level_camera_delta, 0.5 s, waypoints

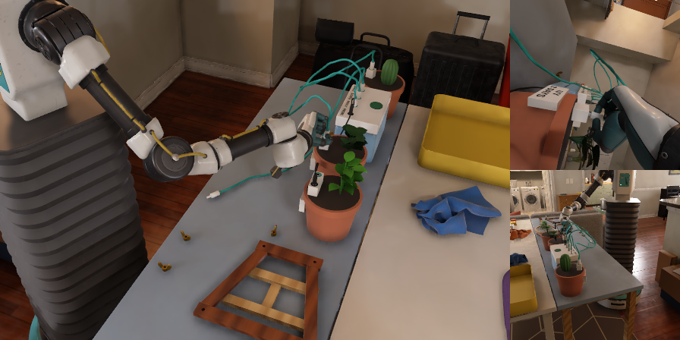R 230 874 1235, 86 37 35, -29 -21 93, 0, tips 14 37 104, 19 58 107, 7 45 63, -10 43 56, -22 41 51. Base. Camera 1844, 1 63 77, 100 -2 0

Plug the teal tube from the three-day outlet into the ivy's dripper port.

R497516497504500502500t507525482i506473480m500499500r500500500l501499501 B500500500
